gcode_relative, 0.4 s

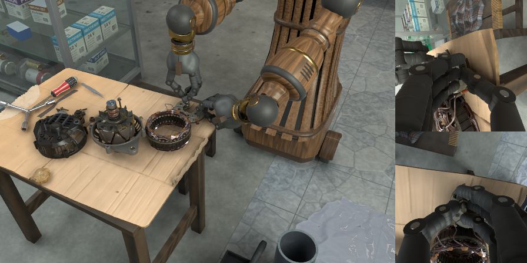R 493 -199 553, 0 0 -100, -30 96 0, 8, tips 0 -10 144, 23 3 144, 0 16 146, -23 4 145. L 513 -111 526, -29 -79 -54, 20 50 -84, 0, tips 0 7 144, 23 -4 146, 0 -7 147, -23 -8 147. Camera 1271 288 1242, -64 -37 -68, -48 88 -2

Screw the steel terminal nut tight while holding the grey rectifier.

T1 G91 G1 X-1.1 Y0.2 Z-0.4 A0.4 B0.0 C-43.2 S0.0
